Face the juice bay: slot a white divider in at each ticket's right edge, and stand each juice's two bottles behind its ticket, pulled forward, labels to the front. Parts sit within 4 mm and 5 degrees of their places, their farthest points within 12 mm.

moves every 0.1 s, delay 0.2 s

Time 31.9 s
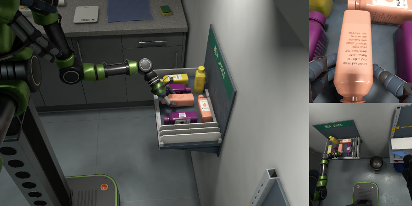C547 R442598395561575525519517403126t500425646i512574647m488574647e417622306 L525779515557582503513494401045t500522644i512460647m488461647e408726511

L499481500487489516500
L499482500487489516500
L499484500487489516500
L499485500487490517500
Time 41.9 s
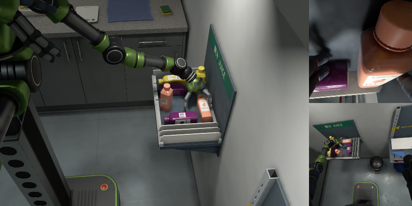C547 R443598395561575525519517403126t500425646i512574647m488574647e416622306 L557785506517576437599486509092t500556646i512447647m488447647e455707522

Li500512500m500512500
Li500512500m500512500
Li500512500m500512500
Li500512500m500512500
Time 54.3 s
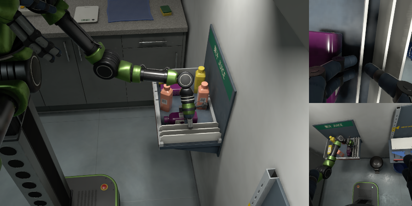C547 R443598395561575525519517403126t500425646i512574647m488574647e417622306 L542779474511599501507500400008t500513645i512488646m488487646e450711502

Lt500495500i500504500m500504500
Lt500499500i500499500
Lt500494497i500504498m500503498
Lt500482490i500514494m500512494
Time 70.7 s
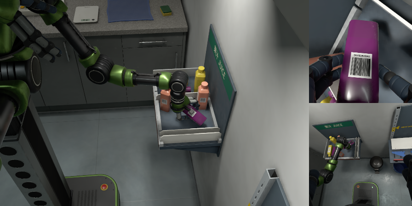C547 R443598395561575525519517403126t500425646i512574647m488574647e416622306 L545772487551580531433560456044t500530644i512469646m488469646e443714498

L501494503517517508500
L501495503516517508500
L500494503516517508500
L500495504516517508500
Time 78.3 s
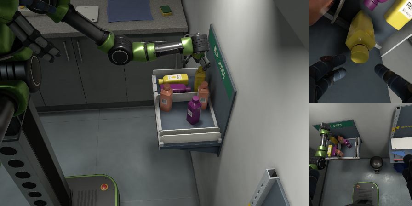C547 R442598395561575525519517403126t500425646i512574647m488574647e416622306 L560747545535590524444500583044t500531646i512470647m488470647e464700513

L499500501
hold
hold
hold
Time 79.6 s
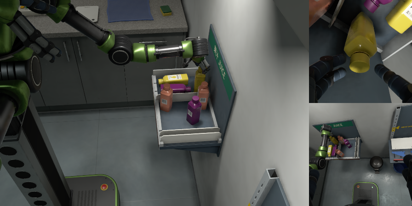C547 R443598395561575525519517403126t500425646i512574647m488574647e416622306 L561753545535590524444500583044t500531646i512470647m488470647e464700513

hold
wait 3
L498498501500500501500
hold
hold
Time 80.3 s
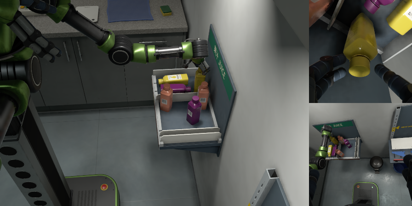C547 R443598395561575525519517403126t500425646i512574647m488574647e416622306 L561754545535590524444500583044t500531646i512470647m488470647e464700513

hold
Lt500495500i500504500m500504500
Lt500488500i500512500m500512500
Lt500488500i500512500m500512500
Lt500495500i500508500m500507500
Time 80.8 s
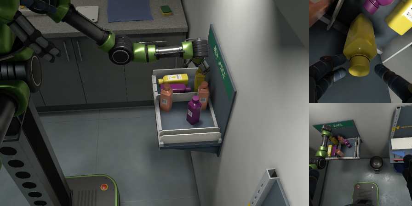C547 R443598395561575525519517403126t500425646i512574647m488574647e416622306 L560753545534591524444499583040t500529646i512471647m488472647e465699513

Lt500496498i500503499m500503499
Lt500489495i500506497m500507497
Lt500483492i500511495m500512495
Lt500484494
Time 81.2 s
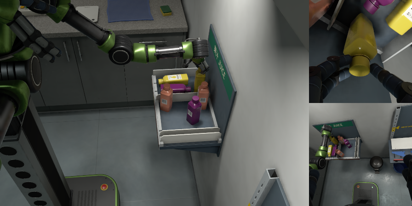C547 R443598395561575525519517403126t500425646i512574647m488574647e416622306 L561753545535591524444499583026t500522646i512479647m488479647e465699513

Lt500484494i500513496m500514495
Li500514496
L499499501m500515495
Lt500484494
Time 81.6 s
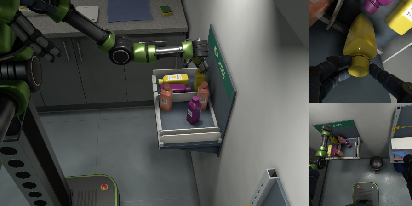C547 R443598395561575525519517403126t500425646i512574647m488574647e416622306 L560753545534591524444499583023t500519644i512479646m488479646e464700513

Lt500483494
Li500514495
hold
L498495501
L498488501
L498479501500502499500
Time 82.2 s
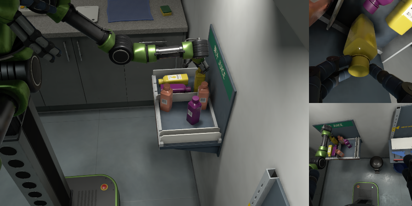C547 R443598395561575525519517403126t500425646i512574647m488574647e416622306 L560753545534591524444499583023t500519644i512479646m488479646e465699513

L498471501500506500500
L497468501500512501500
L496470501500517502500
L494475500500521502500
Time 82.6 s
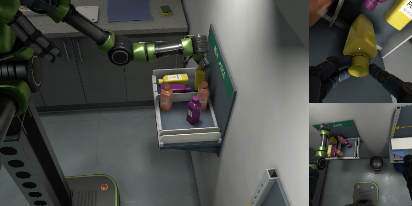C547 R443598395561575525519517403126t500425646i512574647m488574647e416622306 L561746545536591522449499586023t500519644i512479646m488479646e463701513

L491479499501524502500
L487485498501524503500
L483490495501524503500
L480494492501524504500
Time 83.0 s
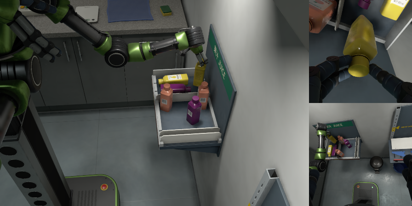C547 R443598395561575525519517403126t500425646i512574647m488574647e416622306 L558738544537592512476497597023t500519644i512479646m488479646e458705514

L477496488500524504500
L477496485500524503500
L479494484499524503500
L482492483499524502500
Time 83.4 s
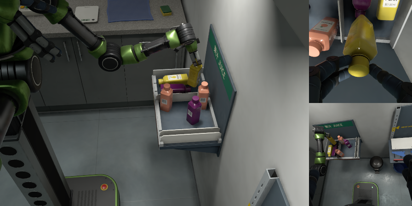C547 R443598395561575525519517403126t500425646i512574647m488574647e416622306 L552737541535593503500497600023t500519644i512479646m488479646e450711514

L485491482498525502500
L487491482498525502500
L488491481498525501500
L489492481498524501500
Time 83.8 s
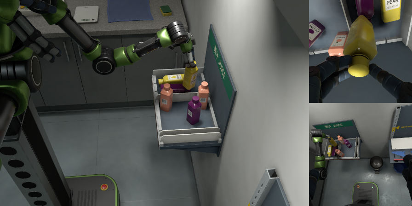C547 R443598395561575525519517403126t500425646i512574647m488574647e417622306 L547735534532594492528498596023t500519644i512479646m488479646e444715514

L490493480498524501500
L490496479498524501500
L491499478497524500500
L493503477497524500500
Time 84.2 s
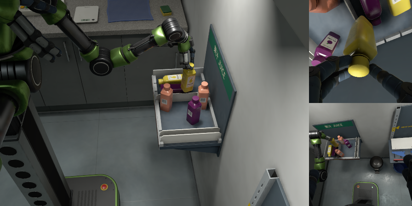C547 R443598395561575525519517403126t500425646i512574647m488574647e417622306 L543733527527595482553501585023t500519644i512479646m488479646e441716514

L493507476497524499500
L494512475497525499500
L495516474497525499500
L496519475497524498500
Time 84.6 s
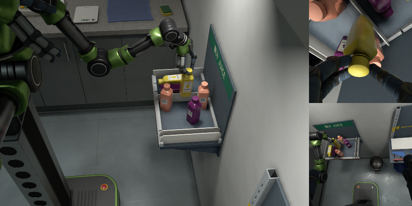C547 R443598395561575525519517403126t500425646i512574647m488574647e417622306 L541736518521594473575503566023t500519644i512479646m488479646e438718514

L497522476497524497500
L497522481497521497500
L498519487497517497500
L498514494498512498500t500484494i500515495m500516494
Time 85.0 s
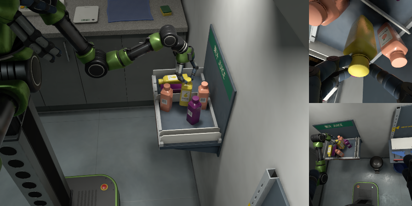C547 R443598395561575525519517403126t500425646i512574647m488574647e417622306 L541743510514593465590503543023t500519644i512479646m488479646e435719513

hold
hold
hold
hold
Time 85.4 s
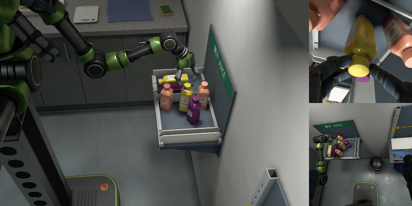C547 R443598395561575525519517403126t500425646i512574647m488574647e417622306 L540747508512592462594502533023t500519644i512479646m488479646e434719513

L499505500500501500500
L499511500501502499500
L499513500
L499511501
L498508501500501500500
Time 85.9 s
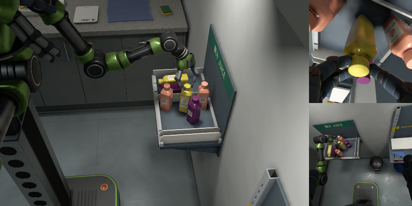C547 R443598395561575525519517403126t500425646i512574647m488574647e417622306 L540749508512592462595501532023t500519644i512479646m488479646e434720513

L498506501
hold
L499501501
hold
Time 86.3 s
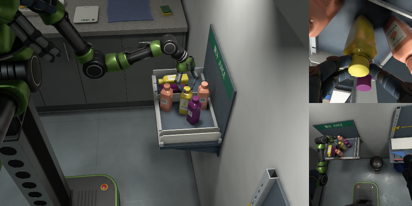C547 R443598395561575525519517403126t500425646i512574647m488574647e417622306 L540753508511592463595501531023t500519644i512479646m488479646e433720513

hold
hold
Lt500503500i500492500m500493500
Lt500511500m500492500
Li500493499m500493499
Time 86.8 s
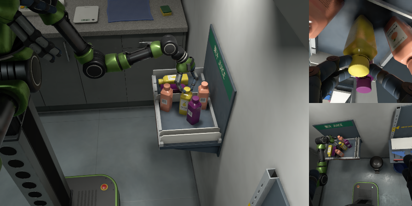C547 R443598395561575525519517403126t500425646i512574647m488574647e417622306 L540753508511592463595501531023t500520644i512479646m488479646e433720513

L498500501t500512499i500492499m500492499
Lt500504500i500496500m500496500
Lt500501501i500499501m500499501
hold
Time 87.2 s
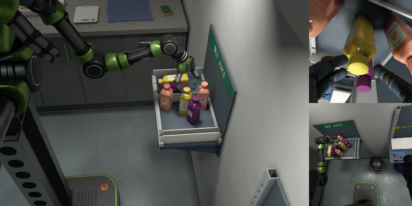C547 R442598395561575525519517403126t500425646i512574647m488574647e417622306 L540753508511592463595501531044t500531644i512470645m488470645e433720513

Lt500499501
hold
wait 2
L499487501501499500500t500509500i500491500m500491500
L499476501501497501500
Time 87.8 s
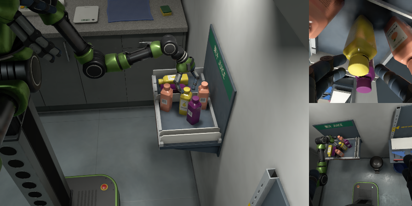C547 R442598395561575525519517403126t500425646i512574647m488574647e417622306 L540753508511592463595501531043t500531645i512470646m488470646e433720513

L499474503502491503500
L498482505503485505500
L496489510505480506500
L495492515505478507500
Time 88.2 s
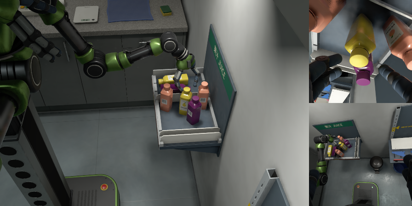C547 R443598395561575525519517403126t500425646i512574647m488574647e417622306 L540746508512593465592503539060t500539645i512462646m488462646e435719513

L493494521505478507500
L492497525505478507500
L491501528506478507500
L492504529506478507500
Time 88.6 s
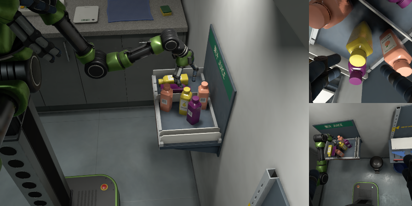C547 R443598395561575525519517403126t500425646i512574647m488574647e417622306 L539745513512595473581507558061t500540645i512462646m488462646e437718512

L492508528506477507500
L493512528505477507500
L494515527505477507500
L495518527505478507500
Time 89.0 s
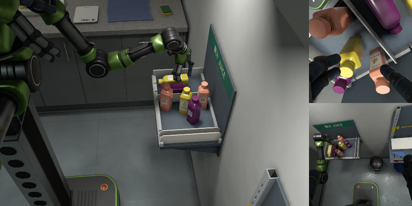C547 R443598395561575525519517403126t500425646i512574647m488574647e417622306 L536747523510598483560508580061t500540645i512462646m488462646e438718512

L495520526506478506500
L495522525506477506500
L496524524506477506500
L497526522505477506500
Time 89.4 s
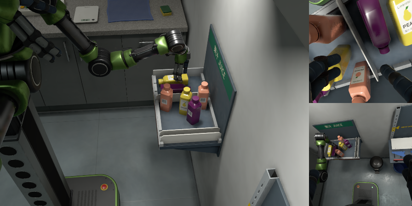C547 R443598395561575525519517403126t500425646i512574647m488574647e417622306 L535753531506599489540507591061t500540645i512462646m488462646e441716513

L497529519505478506500
L498531516505478506500
L498531512504480505500
L498529508504484504500
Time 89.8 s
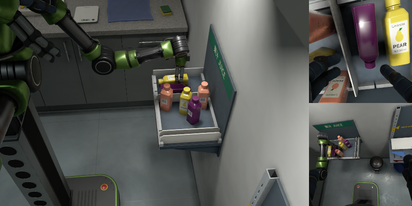C547 R443598395561575525519517403126t500425646i512574647m488574647e417622306 L534762538501600496514504599061t500540645i512462646m488462646e446713514

L498520504502490503500
L499510502501495501500
hold
hold
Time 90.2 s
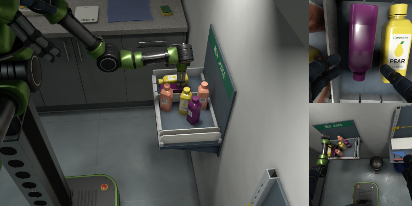C547 R443598395561575525519517403126t500425646i512574647m488574647e416622306 L534771540496600500497500600061t500540645i512462646m488462646e450711514

hold
L499499501500500500500
L499505501
L499516500
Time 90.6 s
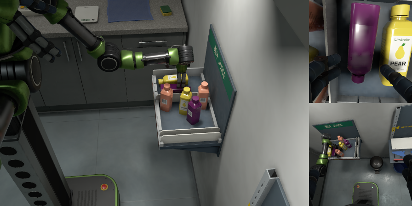C547 R442598395561575525519517403126t500425646i512574647m488574647e417622306 L534771540497600500496500600061t500540645i512462646m488462646e451711514

L499525500
L499528500
L499525501
L499520501
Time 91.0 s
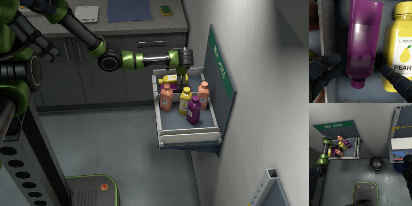C547 R443598395561575525519517403126t500425646i512574647m488574647e417622306 L534778540496600500496500600061t500540645i512462646m488462646e451710514

L499513501
hold
hold
hold
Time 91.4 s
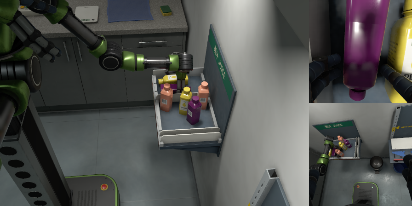C547 R442598395561575525519517403126t500425646i512574647m488574647e417622306 L534783540496600500496500600060t500539645i512462646m488463646e453709515

hold
Lt500496500i500504500m500503500
Lt500488500i500512500m500512500
hold
Lt500499500i500501500m500501500
